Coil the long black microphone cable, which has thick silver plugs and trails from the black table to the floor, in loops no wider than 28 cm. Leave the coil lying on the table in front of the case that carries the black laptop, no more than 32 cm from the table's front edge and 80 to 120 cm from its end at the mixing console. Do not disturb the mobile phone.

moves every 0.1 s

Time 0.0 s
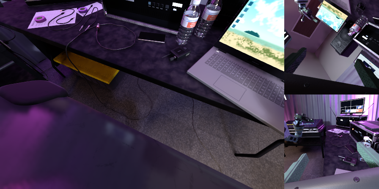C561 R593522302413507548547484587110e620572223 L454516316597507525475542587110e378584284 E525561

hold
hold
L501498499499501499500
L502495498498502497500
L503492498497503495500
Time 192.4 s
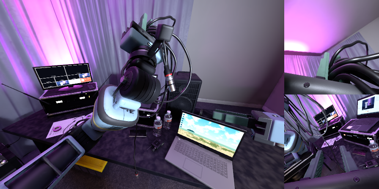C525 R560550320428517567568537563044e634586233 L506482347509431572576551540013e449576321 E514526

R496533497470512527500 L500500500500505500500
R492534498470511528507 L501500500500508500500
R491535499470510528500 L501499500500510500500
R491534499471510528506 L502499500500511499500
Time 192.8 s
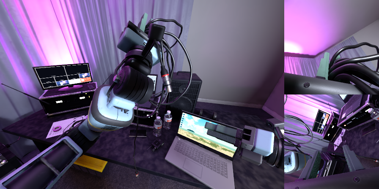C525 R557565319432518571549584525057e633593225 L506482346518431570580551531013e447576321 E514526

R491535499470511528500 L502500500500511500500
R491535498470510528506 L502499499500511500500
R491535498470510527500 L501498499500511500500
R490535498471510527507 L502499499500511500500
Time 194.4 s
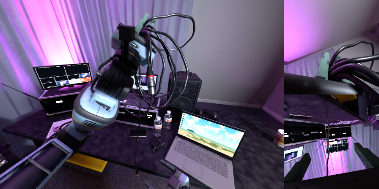C525 R515626318434526570429510430099e572636209 L508482346541431560586551500013e436578321 E514526

hold
hold
R500500500500500500500
hold
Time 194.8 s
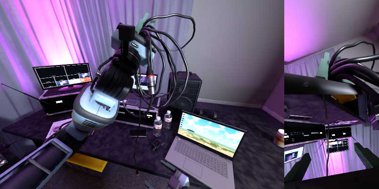C525 R515626318434526570430510430099e571636208 L508482346541431560586551501013e436578321 E514526

hold
L501500501
hold
hold
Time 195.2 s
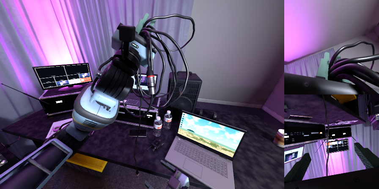C525 R515626318434526570430510430099e571636208 L508482346541431560586551501013e436578321 E514526

hold
hold
hold
R500505500 L498493499501494502500
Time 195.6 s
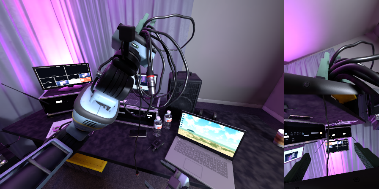C525 R515626318434526570430510430099e571636208 L508482346540431560586551502013e436578321 E514526

R499511501 L497487498502487505500
R499513500 L497485497502485506500
R499513500 L497485497502485506500
R499513500 L497483498502484506500
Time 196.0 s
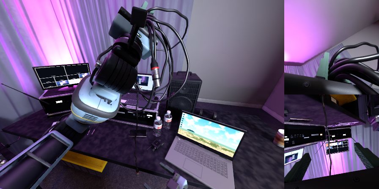C525 R514632318434526570430510430099e571636207 L506476345532432566578558522013e438570323 E514526

R499514500 L497480498501484506500
R500514500 L497477499501484507500
R500513500 L497473501500484507500
R499513500e505499499 L497471502500484507500e504463501
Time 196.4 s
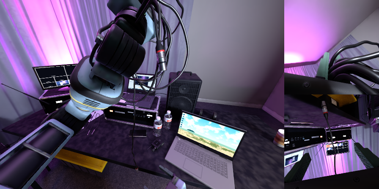C525 R514638318434526570430510430099e572635206 L505465345522434572565565540013e441557325 E514526

R499513500 L496470501500485508500
R499513500 L496470501500485508500
R499513500 L497473501500486507500
R500507500 L499483500500491504500
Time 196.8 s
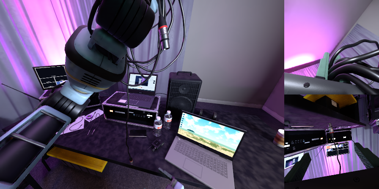C525 R514644318434526570429510430099e574635206 L503453345513436576548571552013e443542324 E514526

hold
hold
L499500500501500501500
hold
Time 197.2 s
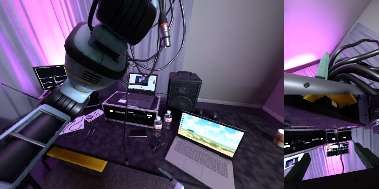C525 R514644318434526570430510430099e574635206 L503453346513436576547571552013e444540324 E514526

L500499500500499501500
hold
hold
hold
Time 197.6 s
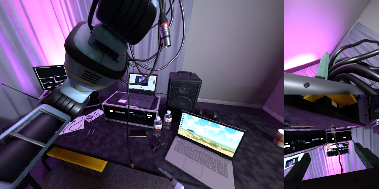C525 R514644318434526570430510430099e574635206 L503453346513436576547571552013e444540324 E514526

hold
hold
hold
hold
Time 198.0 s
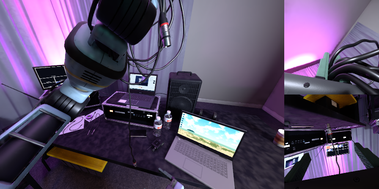C525 R514644318434526570430510430099e574635206 L503453346513436576547571552013e444540324 E514526

hold
hold
hold
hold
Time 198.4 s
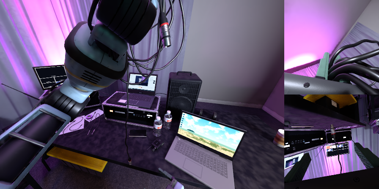C525 R514644318434526570430510430099e574635206 L503453346513436576547571552013e444540324 E514526

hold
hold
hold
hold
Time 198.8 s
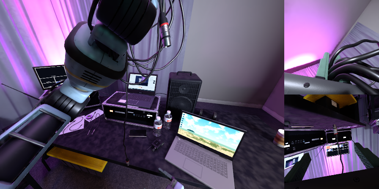C525 R514644318434526570430510430099e574635206 L503453346513436576547571552013e444540324 E514526

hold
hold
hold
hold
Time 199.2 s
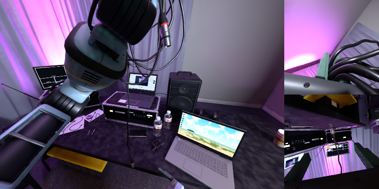C525 R514644318434526570430510430099e574635206 L503453346513436576547571552013e444540324 E514526

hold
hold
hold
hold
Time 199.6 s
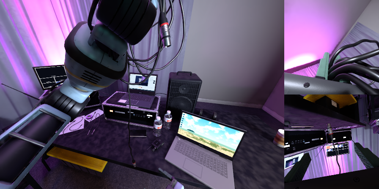C525 R514644318434526570430510430099e574635206 L503453346513436576547571552013e444540324 E514526

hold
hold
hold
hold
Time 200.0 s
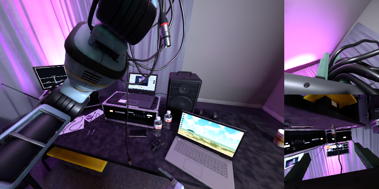C525 R514644318434526570430510430099e574635206 L503453346513436576547571552013e444540324 E514526

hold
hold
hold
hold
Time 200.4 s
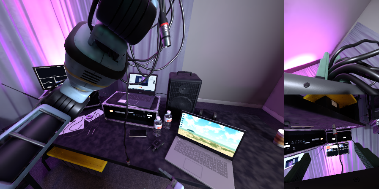C525 R514644318434526570430510430099e574635206 L503453346513436576547571552013e444540324 E514526

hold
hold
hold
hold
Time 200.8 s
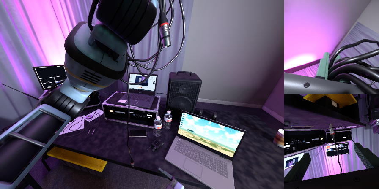C525 R514644318434526570430510430099e574635206 L503453346513436576547571552013e444540324 E514526

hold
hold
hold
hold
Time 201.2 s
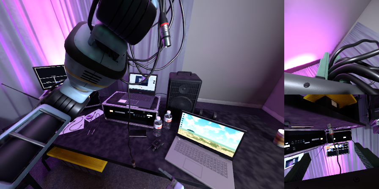C525 R514644318434526570430510430099e574635206 L503453346513436576547571552013e444540324 E514526

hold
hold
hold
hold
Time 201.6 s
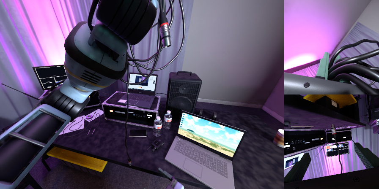C525 R514644318434526570430510430099e574635206 L503453346513436576547571552013e444540324 E514526

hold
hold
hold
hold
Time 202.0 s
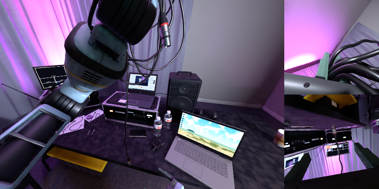C525 R514644318434526570430510430099e574635206 L503453346513436576547571552013e444540324 E514526

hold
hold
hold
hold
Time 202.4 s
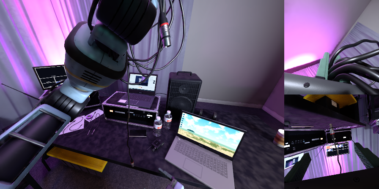C525 R514644318434526570430510430099e574635206 L503453346513436576547571552013e444540324 E514526

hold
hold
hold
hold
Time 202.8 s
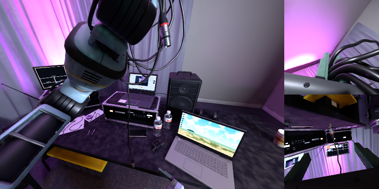C525 R514644318434526570430510430099e574635206 L503453346513436576547571552013e444540324 E514526

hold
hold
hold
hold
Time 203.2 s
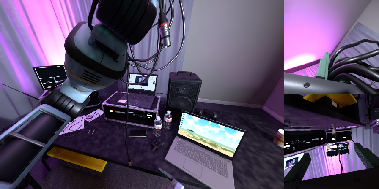C525 R514644318434526570430510430099e574635206 L503453346513436576547571552013e444540324 E514526

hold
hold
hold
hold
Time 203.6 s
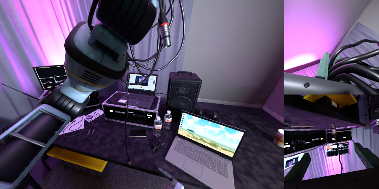C525 R514644318434526570430510430099e574635206 L503453346513436576547571552013e444540324 E514526

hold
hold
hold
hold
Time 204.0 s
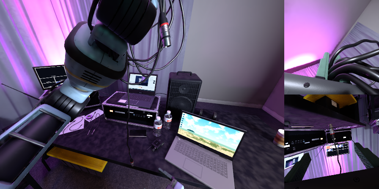C525 R514644318434526570430510430099e574635206 L503453346513436576547571552013e444540324 E514526

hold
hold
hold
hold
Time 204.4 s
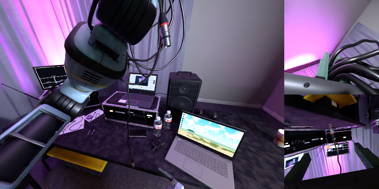C525 R514644318434526570430510430099e574635206 L503453346513436576547571552013e444540324 E514526

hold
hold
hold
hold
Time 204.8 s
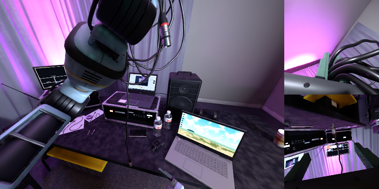C525 R514644318434526570430510430099e574635206 L503453346513436576547571552013e444540324 E514526

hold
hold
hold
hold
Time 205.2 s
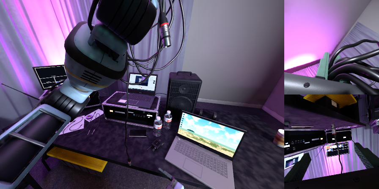C525 R514644318434526570430510430099e574635206 L503453346513436576547571552013e444540324 E514526

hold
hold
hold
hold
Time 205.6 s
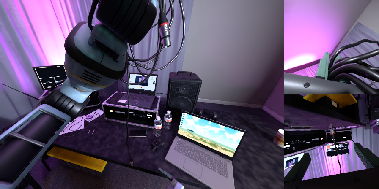C525 R514644318434526570430510430099e574635206 L503453346513436576547571552013e444540324 E514526

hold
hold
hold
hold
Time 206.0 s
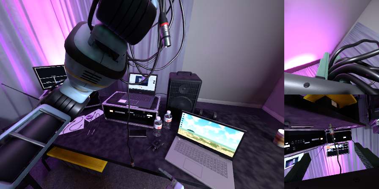C525 R514644318434526570430510430099e574635206 L503453346513436576547571552013e444540324 E514526

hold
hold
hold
R484498513501499501495
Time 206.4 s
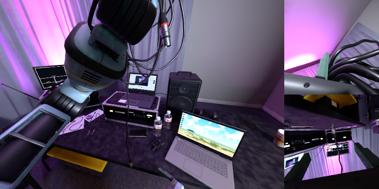C525 R513644319434526570430510430099e574635206 L503453346513436576547571552013e444540324 E514526

R468496525502499502490
R462494530502499502500e473501534
R464495529501499501494e476499534
R465495529501498501500
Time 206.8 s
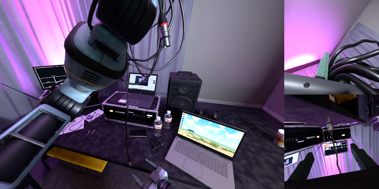C525 R497641332431522569431510428083e563635220 L503453345513436576547571552013e444540324 E514526

R465495528501499501487
R469498526501499501500
R474503523501499501485e486491527
R478505521500500500500e496490529
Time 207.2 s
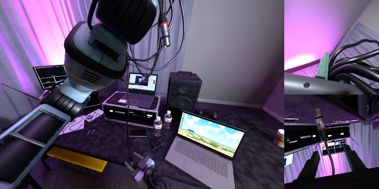C525 R484641343430520568432510427055e554632233 L503453346513436576547571552013e444540324 E514526

R480505519e498490527
R489504511
R496501503
hold
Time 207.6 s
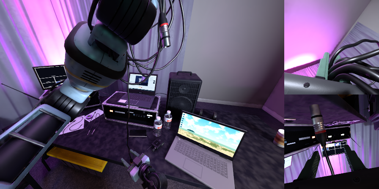C525 R480642347430521569432510428055e553630241 L503453346513436576547571552013e444540324 E514526

R501500500500500500460
R501500500500500500460
R500500500500500500460
R500500499500500500460
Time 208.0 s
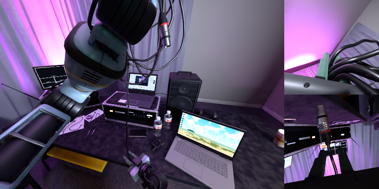C525 R480642347430521569432510428020e553630241 L503453346513436576547571552013e444540324 E514526

hold
R500500500
hold
hold
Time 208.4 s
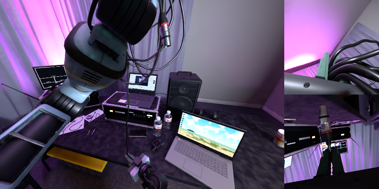C525 R480643347430521569432510428005e553630241 L503453346513436576547571552013e444540324 E514526

hold
hold
hold
hold
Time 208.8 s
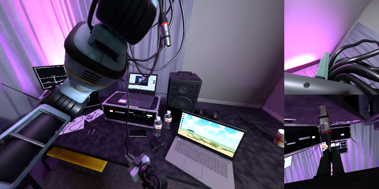C525 R480643347430521569432510428005e553630241 L503453346513436576547571552013e444540324 E514526

hold
hold
hold
R505478498509499494500 L484511510495500502500
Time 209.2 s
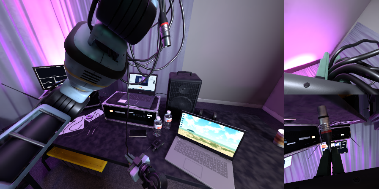C525 R480642347430521569432512428005e553630241 L502453346513437576547572551013e444540324 E514526

R509455496517498488500 L467523520490501503500
R509447496520498486500e507502498 L459528524488501503500
R508447498520498486500e511499504 L460528523487501503500e461514498
R509447501520498486500e514496513 L463527523486501503500e462513495
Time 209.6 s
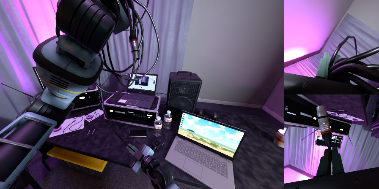C525 R484618346432514572441547435005e556630240 L485465356517452586544582537013e429548324 E514526

R508446505520497486500 L464526522486501503500e463513493
R507448507519496486500 L463528523486501503500e463514491
R505448509519496487500 L462528523487501503500e463513489
R506449510519496487500 L462529523486501503500
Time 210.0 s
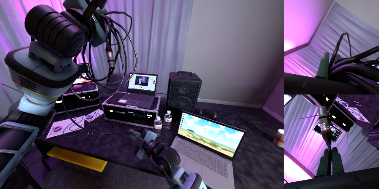C525 R487595350430508571458576450005e564625251 L469478366520470593541589520013e412554320 E514526

R506448510519495486500 L462527522486501503500
R506447509519495486500 L462527522486501502500
R505448509519496486500e523468535 L462528522487501502500
R505448510519496487500e524463534 L462528522487502503500
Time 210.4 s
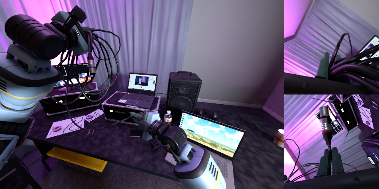C525 R490572354427503568479594473005e573613266 L452491375522489597538593501013e398559313 E514526

R506448510519496487500e523459531 L462528522486502503500
R506448509520496487500e522455529 L462527521487501503500
R505453508518496487500 L462528521487501503500
R504471505511497492500 L462528521486501503500
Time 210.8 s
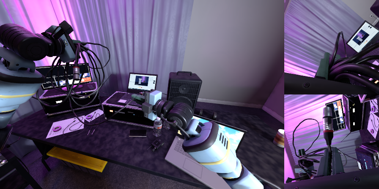C525 R492551358423500564499600499005e583594279 L434503385524509597534593483013e387561306 E514526

R501489502 L464526519487501503500
L478516511
L493505503497500501500
hold
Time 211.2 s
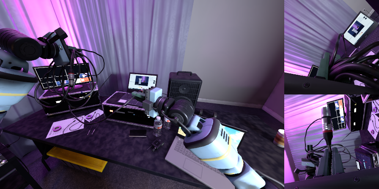C525 R492550358423500564500600500005e584591280 L427509389525518595532591475013e383561302 E514526

R501500499
hold
hold
hold
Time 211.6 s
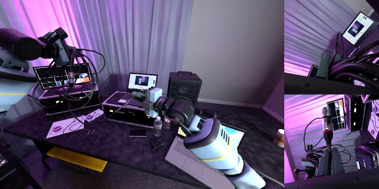C525 R492550358423500564499600500005e584591280 L427509389525518595532591475013e383561302 E514526

L501501499
hold
hold
hold
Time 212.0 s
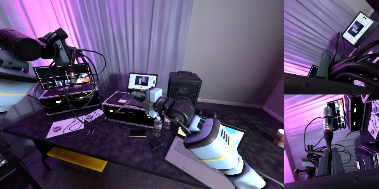C525 R492550358423500564499600500005e584591280 L427509389525518595532591475013e383561302 E514526

hold
hold
hold
hold
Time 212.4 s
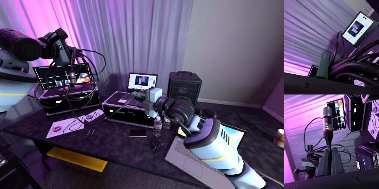C525 R492550358423500564499600500005e584591280 L427509389525518595532591475013e383561302 E514526

hold
hold
hold
hold
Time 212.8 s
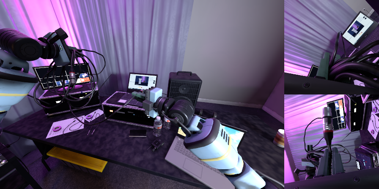C525 R492550358423500564499600500005e584591280 L427509389525518595532591475013e383561302 E514526

hold
hold
hold
R500501500 L500501500
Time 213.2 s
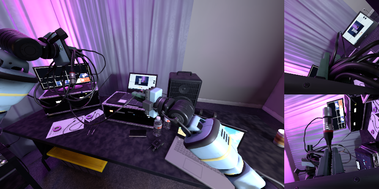C525 R492550358423500564499600500005e584591280 L427509389525518595532591475013e383561302 E514526

R500506501e494511500 L500506502e499504501
R501512502499500500500e488524500 L501512503498500500500e499510503
R501517502e486532502 L501518503e500516506
R500517501e486534504 L500517501e500520507
